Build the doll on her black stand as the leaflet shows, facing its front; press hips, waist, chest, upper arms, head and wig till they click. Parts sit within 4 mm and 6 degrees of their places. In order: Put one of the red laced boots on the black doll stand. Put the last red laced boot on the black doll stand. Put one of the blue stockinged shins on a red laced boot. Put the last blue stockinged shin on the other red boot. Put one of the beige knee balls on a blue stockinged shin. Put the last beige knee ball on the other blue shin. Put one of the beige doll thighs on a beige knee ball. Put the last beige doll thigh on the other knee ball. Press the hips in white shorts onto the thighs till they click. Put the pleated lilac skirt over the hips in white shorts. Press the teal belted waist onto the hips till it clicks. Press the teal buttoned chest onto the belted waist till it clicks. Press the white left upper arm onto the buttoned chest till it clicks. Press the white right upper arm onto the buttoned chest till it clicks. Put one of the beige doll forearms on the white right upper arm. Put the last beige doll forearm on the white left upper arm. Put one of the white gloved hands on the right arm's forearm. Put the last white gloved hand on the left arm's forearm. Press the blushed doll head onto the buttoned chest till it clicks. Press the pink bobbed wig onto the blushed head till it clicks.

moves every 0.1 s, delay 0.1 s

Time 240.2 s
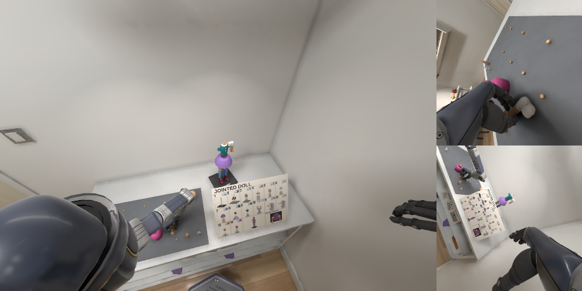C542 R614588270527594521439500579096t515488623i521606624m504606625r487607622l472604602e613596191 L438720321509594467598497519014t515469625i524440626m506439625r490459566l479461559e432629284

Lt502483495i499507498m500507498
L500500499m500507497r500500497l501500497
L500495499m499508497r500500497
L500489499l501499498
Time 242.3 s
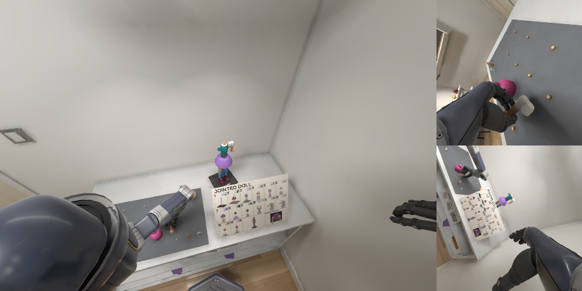C542 R614588270527594521439500579096t515488623i521606624m504606625r487607622l472604602e613596191 L438713321510594467598496519011t515466625i524440625m506440625r489457556l478458551e431630279

Lm500506497e516508490
Le515507491
Le515506492
Le514504494
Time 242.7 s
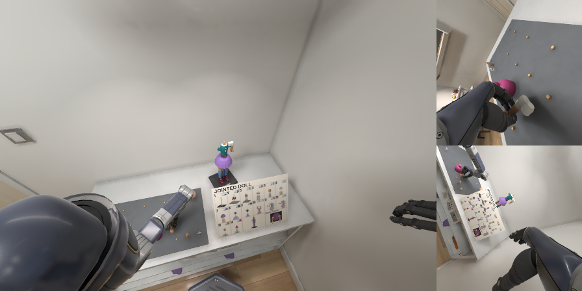C542 R614588270527594521439500579096t515488623i521606624m504606625r487607622l472604602e613596191 L438713321510594467598496519011t515466625i524440625m506440625r489457556l478458551e438633274

L499500499e512503495
Le507502497
hold
hold
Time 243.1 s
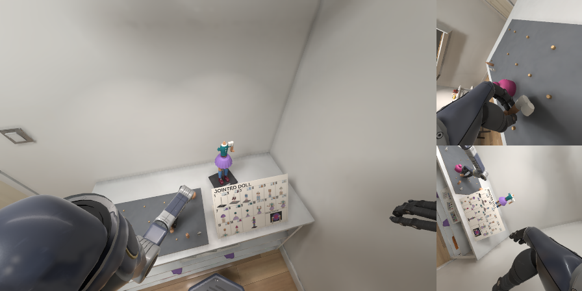C542 R614588270527594521439500579096t515488623i521606624m504606625r487607622l472604602e612596191 L438713321510594467598496519011t515466625i524440625m507440625r489457556l478458551e441634273

L499486499
L499472499
L500461499
L500456499t500487496i499506498m499507497
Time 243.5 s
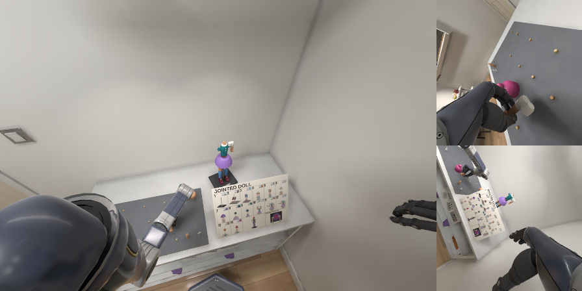C542 R614588270527594521439500579096t515488623i521606624m504606625r487607622l472604602e613596191 L438705321510594467598496519011t515466625i524440625m507440625r489457556l478458551e443635268

L499467499t501486495i499507498m499508496
L499483499t501485495
L499490499t500488496i499506498
L499491500t500490497i499505498m500506497
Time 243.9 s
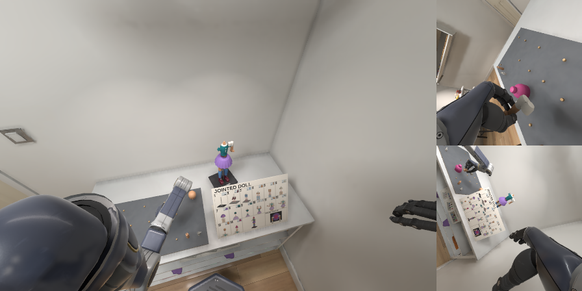C542 R614588270527594521439500579096t515488623i521606624m504606625r487607622l472604602e612596191 L438693321510594468598496519011t515466624i524439625m506441625r489457556l478458551e443635267

L499491500
L499491499i499505499
L500490499
L500491500e504501500
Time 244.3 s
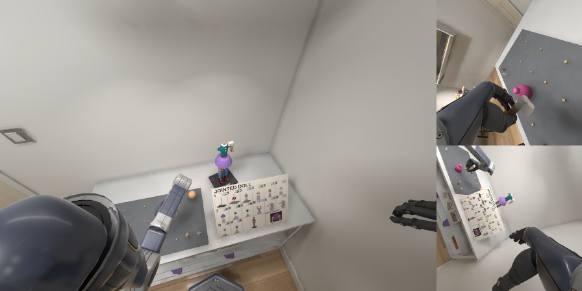C542 R614588270527594521439500579096t515488623i521606624m504606625r487607622l472604602e612596191 L438689321510594467598496519011t515466624i524439625m506441625r489457556l478458551e443635267

L500491501e509501500
L501490502500501500500e514502500
L500490501e519502498
L499491498e520502496
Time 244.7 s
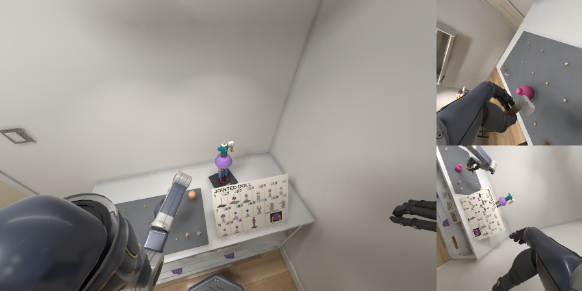C542 R614588270527594521439500579096t515488623i521606624m504606625r487607622l472604602e613596191 L438684322509594467598496518011t515466624i524440626m506441625r489457556l478458551e450636266

L498491498e518501498
L498491498e516501499
L498491498e516500500
L498491500e516499501
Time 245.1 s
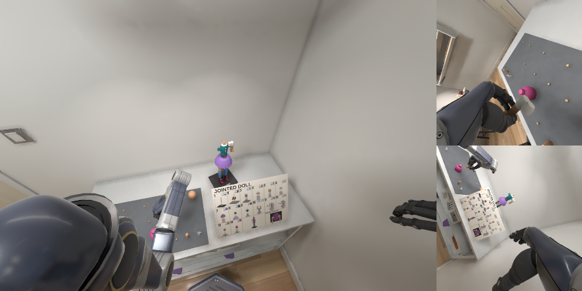C542 R614588270527594521439500579096t515488623i521606624m504606625r487607622l472604602e612596191 L438680322509594467598496518011t515466624i524440626m506441625r489457556l478458551e457636265

L499491500e516499502
L499491498e515499502
L499491498e513499502
L499491499e513498503
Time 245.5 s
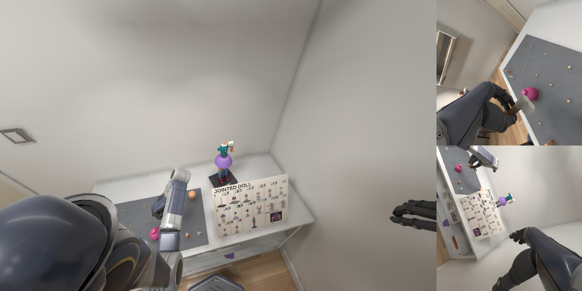C542 R614588270527594521439500579096t515488623i521606624m504606625r487607622l472604602e612596191 L438676321509594467598496518011t515466624i524440626m506441625r489457556l478458551e463636265

L499491499e512498503
L499491499e511498503
L499491499e511498504
L500483500e518496507
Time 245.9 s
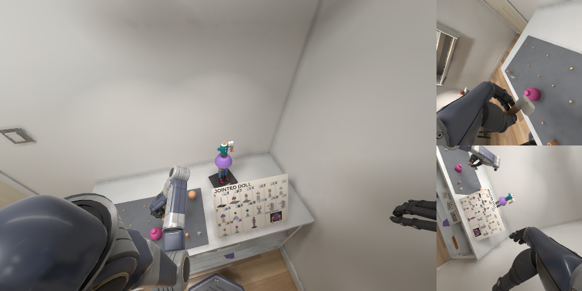C542 R614588270527594521439500579096t515488623i521606624m504606625r487607622l472604602e612596191 L438672321509594467598496518011t515466624i524440626m506441625r489457556l478458551e468635266

L499471500e529492511
L499468499499500501500e530490512
L500474498e522491511
L499485498t499488496i499506498m500507497e513495507
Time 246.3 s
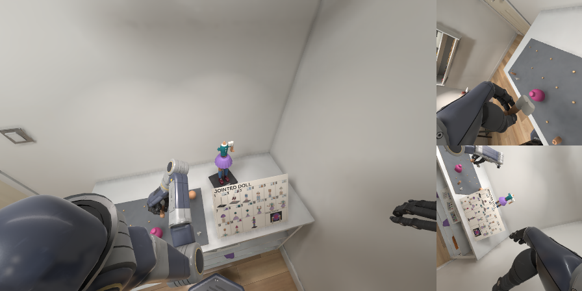C542 R614588270527594521439500579096t515488623i521606624m504606625r487607622l472604602e612596191 L438661321509594467598497518011t515466624i524440626m506441625r489457556l478458551e479632270

L498495499t499490497i499505498m500506497
L498499500
hold
L499500499
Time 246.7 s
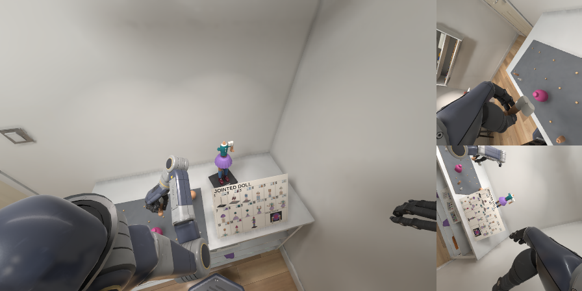C542 R614588270527594521439500579096t515488623i521606624m504606625r487607622l472604602e612596191 L438658321509594467598497518011t515467624i523440625m507441625r489457556l478458551e481631271

hold
R499500499
R499503499e500503500 L499503500e500503501
R498508499e500509500 L499509500e500508501
R498514499e501515501 L499515499e501515501
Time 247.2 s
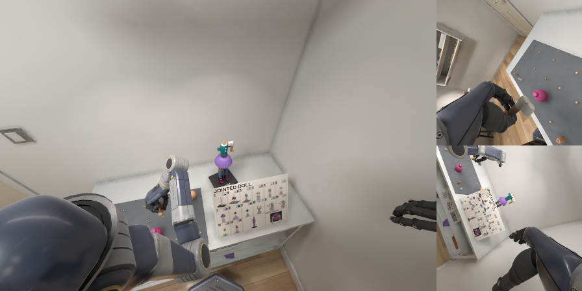C542 R614589270527594521439500579096t515488623i521606624m504606625r487607622l472604602e612597191 L438658321509594467598497518011t515467624i523440625m507441625r489457556l478458551e480632271

R499519499e501519501 L499520499e501520501
R499523499e499523500 L499524499e500522500
R498526499e497526500 L499527499e498522499
R498524499e498524500 L499524499e499521499
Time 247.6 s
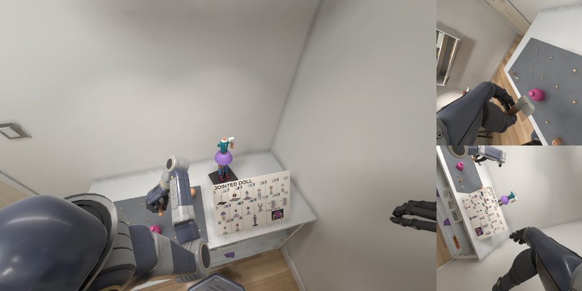C542 R614589270527594521439500579096t515488623i521606624m504606625r487607622l472604602e611598191 L438659321508594467598498518011t515467624i523440625m507441625r489457556l478458551e480633270

R498520499e500521501 L499521499e500520501
R499519499e501520501 L499520500e500520501
R499520500e500520501 L499520500e500520501
R499519500e501519500 L499519499e501519501
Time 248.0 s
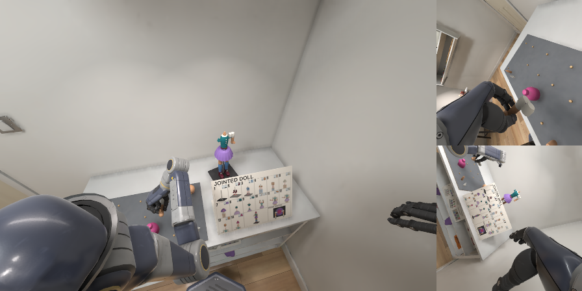C542 R614590270527594521439500579096t515488623i521606624m504606625r487607622l472604602e611599191 L438660321509594467598497518011t515467624i523440625m507441625r489457556l478458551e480633270

R499518499e501519500 L499519499e501520501
R499519499e501520500 L499520499e500520501
R498519499e500520501 L499520499e500520501
R498520499e500520500 L499520500e500520501
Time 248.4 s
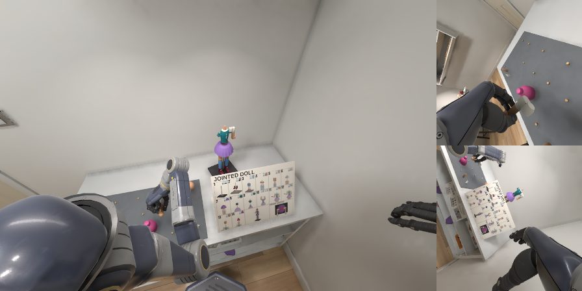C542 R614590270527594521439500579096t515488623i521606624m504606625r487607622l472604602e611598191 L438660321509594467598497518011t515467624i523440625m507441625r489457556l478458551e480633270

R498520499e500521500 L499520500e500520501
R499519499e501520501 L499520499e501520501
R499519499e501520501 L499520499e501520501
R499519499e501519500 L499519499e500520501
